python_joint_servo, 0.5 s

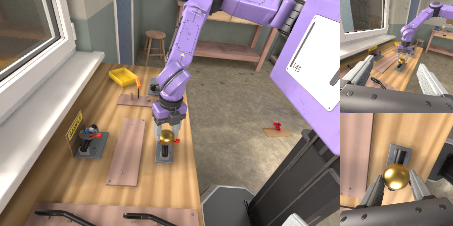R joints 100 18 57 98 77 69 121, 450 -39 823, 0 0 -100, -90 -43 0, 55. L joints 93 125 66 124 8 -72 92, 341 334 1029, 44 -89 -10, -90 -44 -5, 94. Torso joints 755. Camera 480 407 1272, -6 -78 -63, -99 -1 11
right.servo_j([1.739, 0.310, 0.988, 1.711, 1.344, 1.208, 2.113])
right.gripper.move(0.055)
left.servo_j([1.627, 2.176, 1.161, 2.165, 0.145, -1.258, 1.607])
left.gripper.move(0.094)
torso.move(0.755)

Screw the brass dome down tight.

right.servo_j([1.736, 0.310, 0.991, 1.708, 1.341, 1.212, 2.594])
right.gripper.move(0.050)
left.servo_j([1.628, 2.173, 1.164, 2.164, 0.145, -1.257, 1.611])
torso.move(0.754)
